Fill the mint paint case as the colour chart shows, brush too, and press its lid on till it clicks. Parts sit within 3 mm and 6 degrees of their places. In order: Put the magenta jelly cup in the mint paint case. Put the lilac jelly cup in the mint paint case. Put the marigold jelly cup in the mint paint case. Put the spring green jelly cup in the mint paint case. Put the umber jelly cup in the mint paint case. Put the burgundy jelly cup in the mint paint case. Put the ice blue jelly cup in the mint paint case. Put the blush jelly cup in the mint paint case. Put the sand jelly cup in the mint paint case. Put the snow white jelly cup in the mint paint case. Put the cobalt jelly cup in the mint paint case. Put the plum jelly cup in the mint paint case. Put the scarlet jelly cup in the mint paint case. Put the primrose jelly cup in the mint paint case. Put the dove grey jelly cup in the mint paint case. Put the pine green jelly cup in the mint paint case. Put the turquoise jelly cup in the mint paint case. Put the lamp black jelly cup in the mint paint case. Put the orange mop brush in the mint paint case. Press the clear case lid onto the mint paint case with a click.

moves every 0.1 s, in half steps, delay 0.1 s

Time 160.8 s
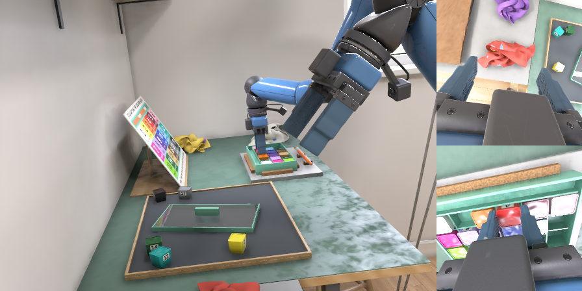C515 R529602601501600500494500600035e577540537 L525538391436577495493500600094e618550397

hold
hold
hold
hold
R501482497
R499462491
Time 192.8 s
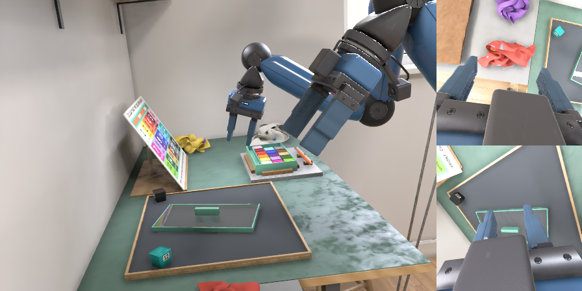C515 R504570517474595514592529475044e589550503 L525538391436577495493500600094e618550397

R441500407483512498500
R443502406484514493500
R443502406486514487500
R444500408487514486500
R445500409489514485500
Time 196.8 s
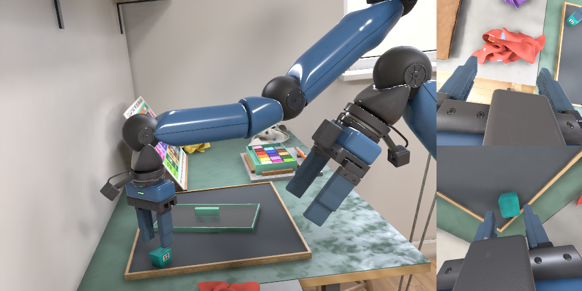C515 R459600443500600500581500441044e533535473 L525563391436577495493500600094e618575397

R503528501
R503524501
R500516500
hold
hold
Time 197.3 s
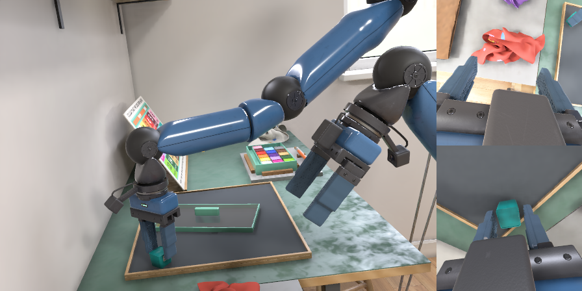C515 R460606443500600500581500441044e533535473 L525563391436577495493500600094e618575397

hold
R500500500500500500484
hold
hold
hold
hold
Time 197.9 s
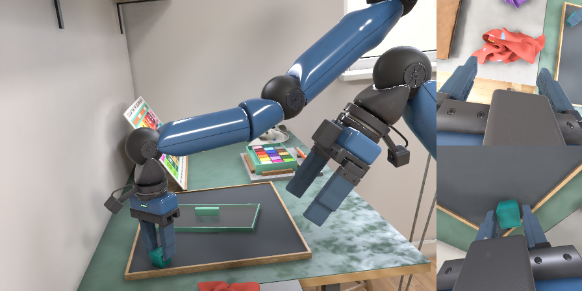C515 R460606443500600500581500441032e533534473 L525563391436577495493500600094e618575397

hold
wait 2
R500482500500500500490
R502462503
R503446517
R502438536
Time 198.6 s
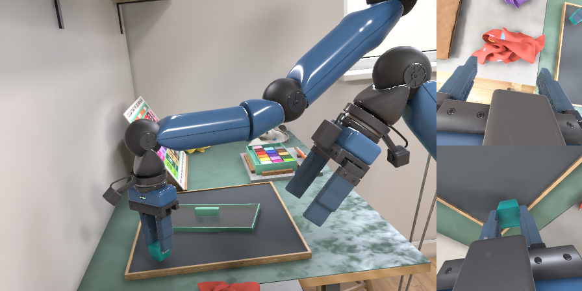C515 R460598444500600500581500441032e534537474 L525563391436577495493500600094e618575397

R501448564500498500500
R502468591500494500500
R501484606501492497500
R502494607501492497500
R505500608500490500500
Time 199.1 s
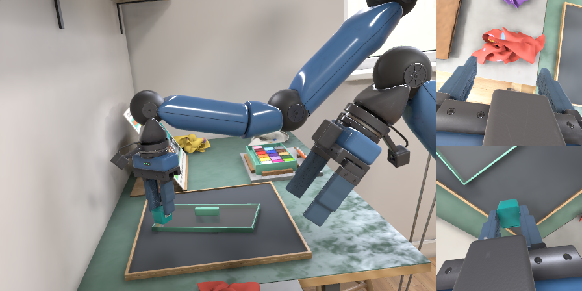C515 R460590469500600500584500446033e537545486 L525563391436577495493500600094e618575397

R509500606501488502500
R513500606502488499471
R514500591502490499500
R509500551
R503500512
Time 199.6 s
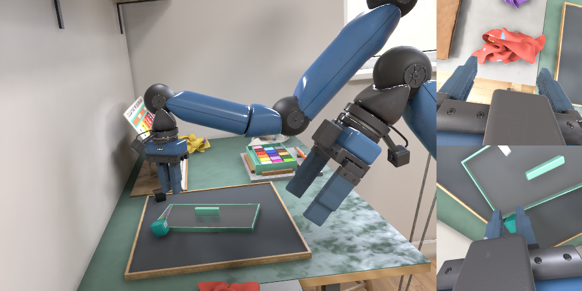C515 R463590493500600500589500454008e540551498 L525563391436577495493500600094e618575397

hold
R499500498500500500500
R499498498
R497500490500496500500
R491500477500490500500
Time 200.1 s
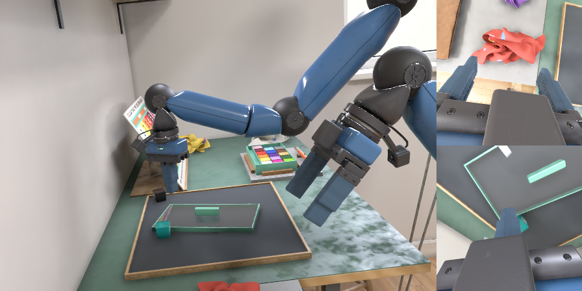C515 R462590492500600500589500455000e540550497 L525563391436577495493500600094e618575397

R489502469500480500500
R489504465500472500540
R488506463500468500540
R485506462500466500540
R486510464500464500540
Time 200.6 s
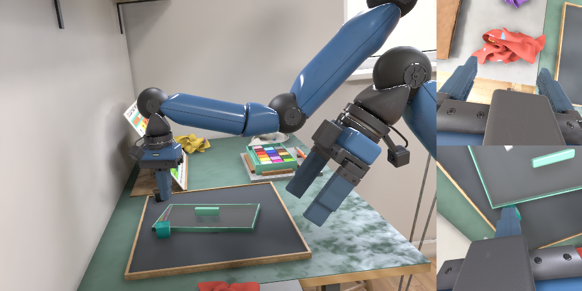C515 R459592482500600500598500479006e537546493 L525563391436577495493500600094e618575397

R487514466500466500538
R490516471500470500500
R492520479500476500500
R495522487499484503500
R499520494499490503500
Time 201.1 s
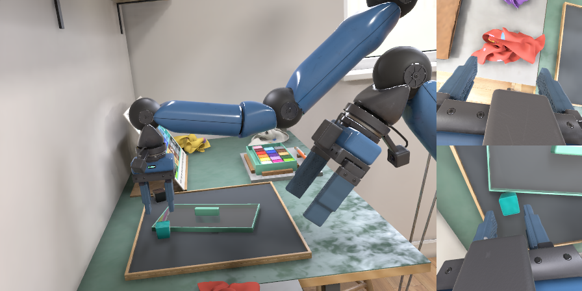C515 R456597475500600500600500505044e535543489 L525563391436577495493500600094e618575397

R500512500500496500500
hold
R500498500
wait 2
R500500500
R503508501
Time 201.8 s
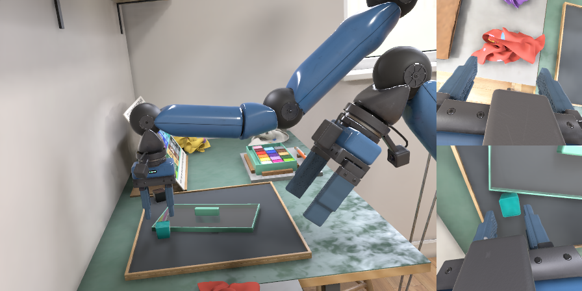C515 R456598475500600500600500507044e535543489 L525563391436577495493500600094e618575397

R504518502
R504526502
R503526501
R500522500
R500514500
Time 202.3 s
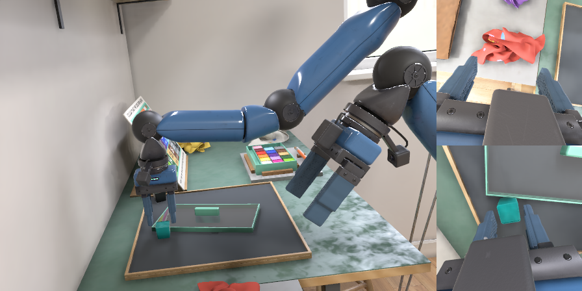C515 R457604475500600500600500507044e535544490 L525563391436577495493500600094e618575397

R500506500
hold
hold
R500500500500500500484
hold
hold
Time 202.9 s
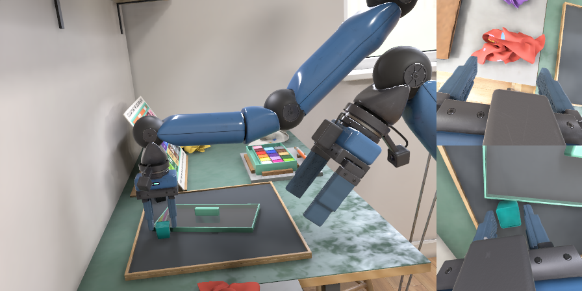C515 R457606475500600500600500507044e535544490 L525563391436577495493500600094e618575397

hold
hold
hold
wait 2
R500480500500500500490
R501460502
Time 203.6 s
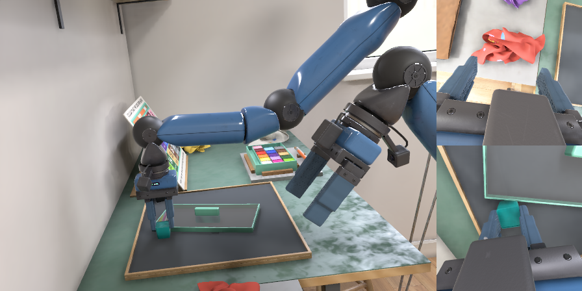C515 R457604475500600500600500507032e535544490 L525563391436577495493500600094e618575397

R505444516
R507436535
R511450566
R515472593
R518490606
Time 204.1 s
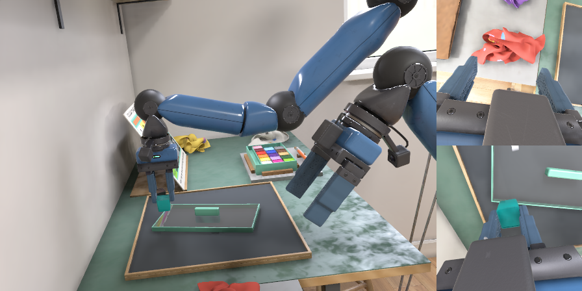C515 R459591489500600500600500507031e537547496 L525563391436577495493500600094e618575397

R519500607
R523502607
R529502606
R533500604
R534500603
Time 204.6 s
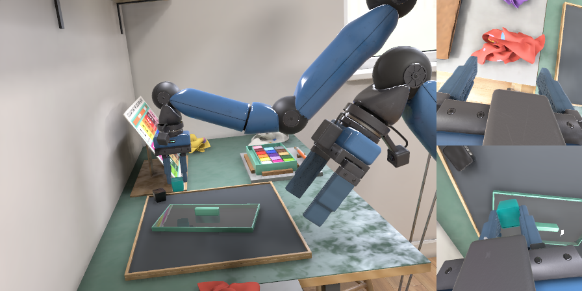C515 R465591519500600500600500507031e542552509 L525563391436577495493500600094e618575397

R536500602
R538500601
R538500601
R541500601
R542500600
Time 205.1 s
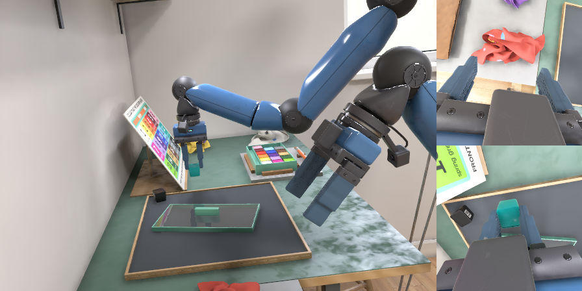C515 R476591547500600500600500507031e548555522 L525563391436577495493500600094e618575397

R542498600
R544498599
R546500598
R549498596
R553498594
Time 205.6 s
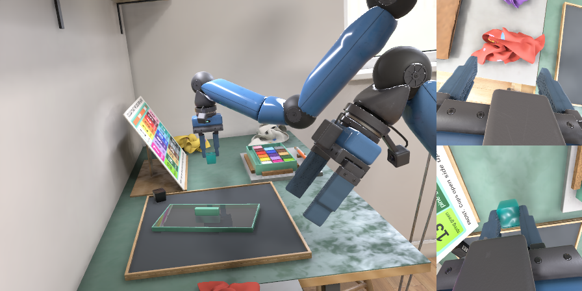C515 R488591575500600500600500507031e553554534 L525563391436577495493500600094e618575397

R556498592
R560496590
R566496584
R572498580
R578498575
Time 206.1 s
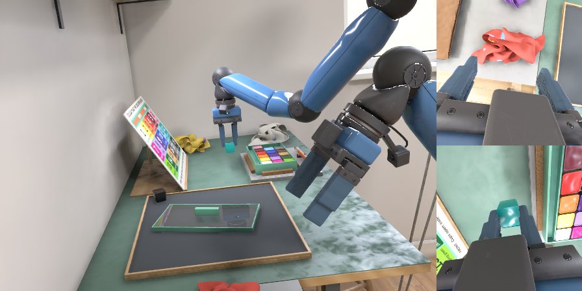C515 R506591600500600500600500507031e561553545 L525563391436577495493500600094e618575397

R584496569
R589496561
R589496557
R584500553
R573504545
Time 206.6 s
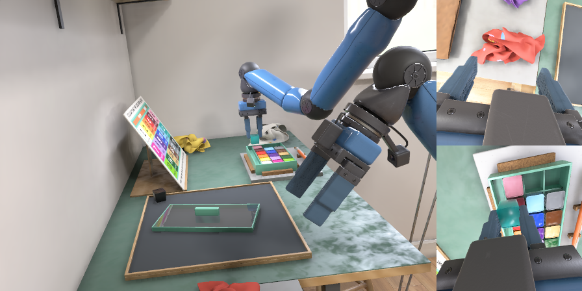C515 R530590617500600500600500507031e571554552 L525563391436577495493500600094e618575397

R549512529
R525518515
R510512506
hold
R500498500500502500500
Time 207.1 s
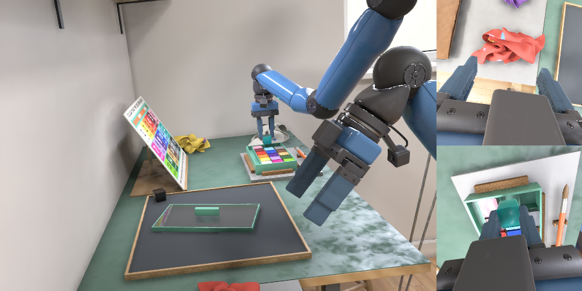C515 R537593622500600500600500507031e575554554 L525563391436577495493500600094e618575397

hold
hold
R500510500
R500522500
R500528500
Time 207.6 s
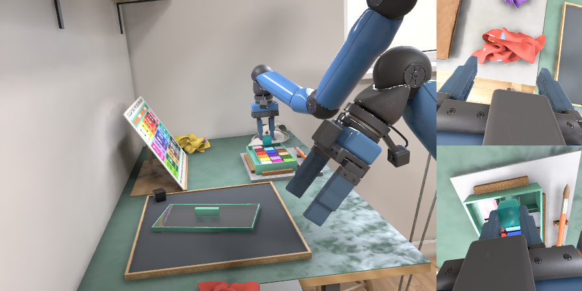C515 R537596622500600500600500506031e575554554 L525563391436577495493500600094e618575397

R500528500
R500524500
R500516500500500500510
R500508500500500500507
hold
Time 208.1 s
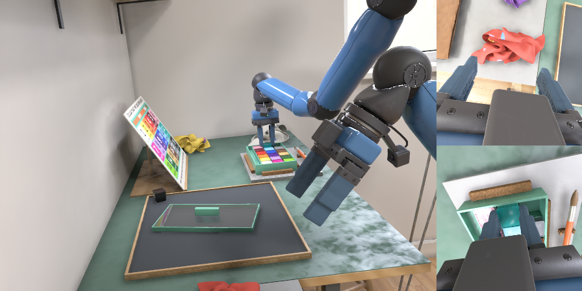C515 R537602622500600500600500506031e575555553 L525563391436577495493500600094e618575397

hold
hold
hold
hold
hold
R500482500
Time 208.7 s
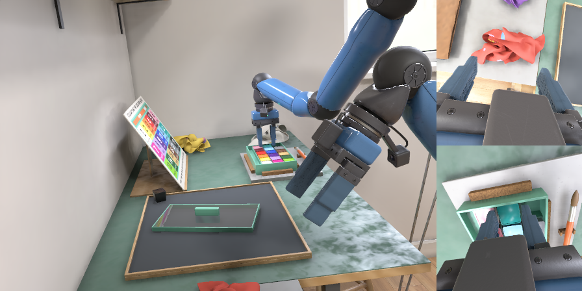C515 R537602622500600500600500506038e575555553 L525563391436577495493500600094e618575397

R495466496
R478456483
R457458465500498500506
R439470450503496501500
R425484439504494500500
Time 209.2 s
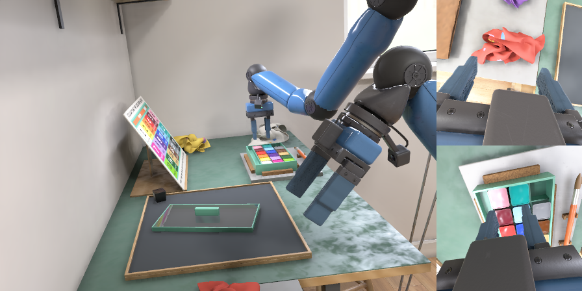C515 R528592615500600501600500507045e571555550 L525563391436577495493500600094e618575397

R421494433504492500500
R425498430504490500500
R430498427505490501500
R434498423504492502500
R437500421504492502500
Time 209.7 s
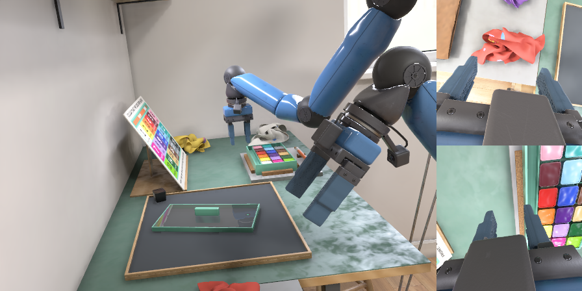C515 R508591595499600506599500516044e563558539 L525563391436577495493500600094e618575397

R439500420505490501500
R442500416504490500500
R443500415503492501500
R445500414504492502500
R447502413505490501500
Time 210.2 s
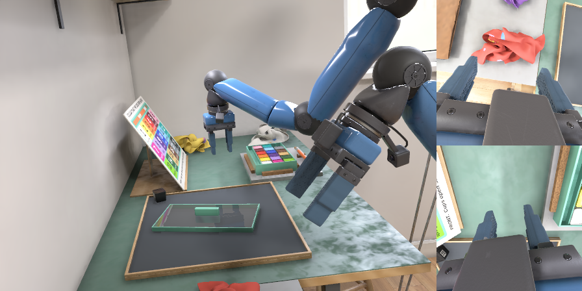C515 R492591571498599511597500524044e558560528 L525563391436577495493500600094e618575397

R447502413505490501500
R445500414504490502500
R442500416504492502500
R437500421504492502500
R430500427504490502500
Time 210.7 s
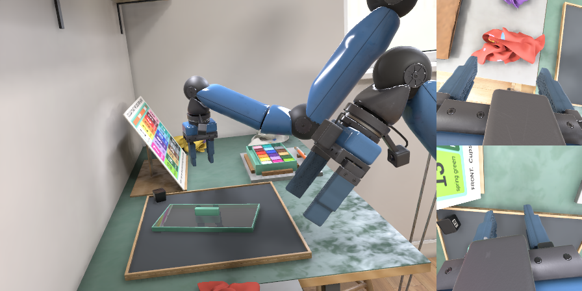C515 R476591547495599515595500533044e551558517 L525563391436577495493500600094e618575397

R422500434504490502500
R412498449505492504500
R406500467505492504500
R413510481
R427520490501496502500
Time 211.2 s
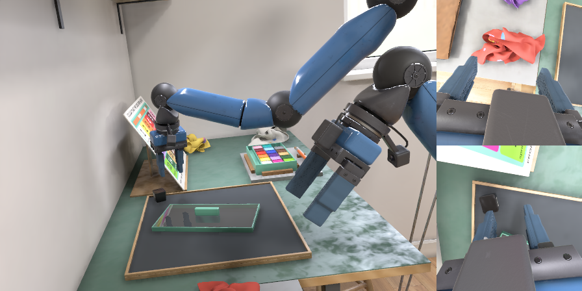C515 R452593535492598519592500539044e535544512 L525563391436577495493500600094e618575397

R456524496
R481524499
R494514501
hold
R501500502
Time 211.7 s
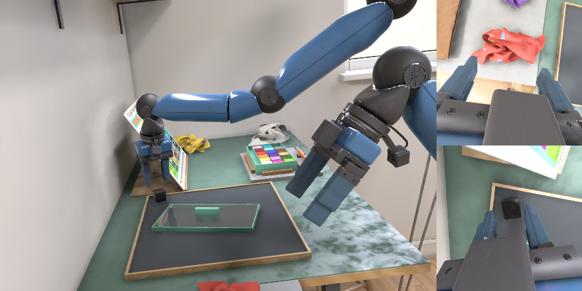C515 R446597534492598519591500541044e530537512 L525563391436577495493500600094e618575397

hold
hold
hold
R503508501
R504518502
R504528502
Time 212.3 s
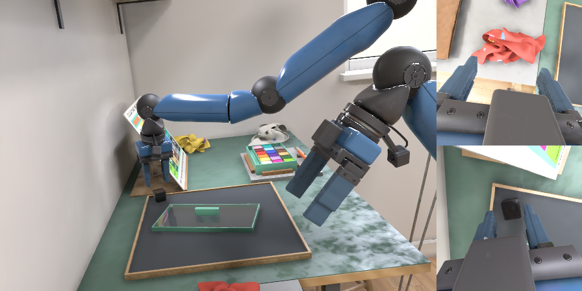C515 R446599534491598519591500541044e530538512 L525563391436577495493500600094e618575397

R503530501
R502524499
R500514500
R500506500
hold
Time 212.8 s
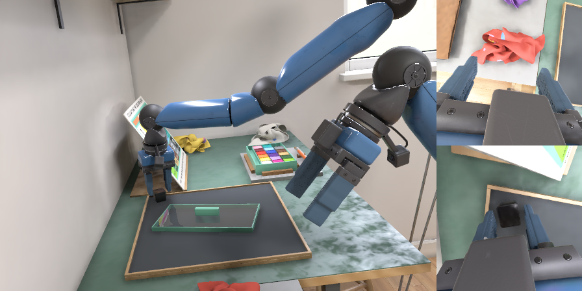C515 R446605534492598519591500541044e530538512 L525563391436577495493500600094e618575397

hold
R500500500500500500483
hold
hold
hold
hold
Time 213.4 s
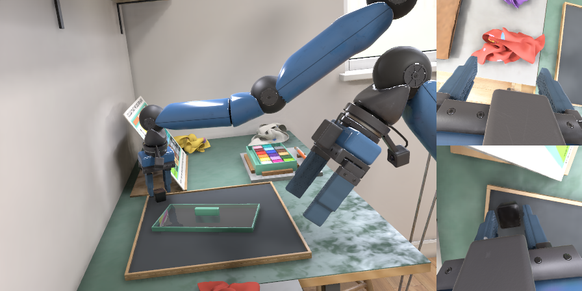C515 R446605534492598519591500541032e530538512 L525563391436577495493500600094e618575397

hold
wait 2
R502480499500500500490
R502458499
R513440499
R532434500500502500500
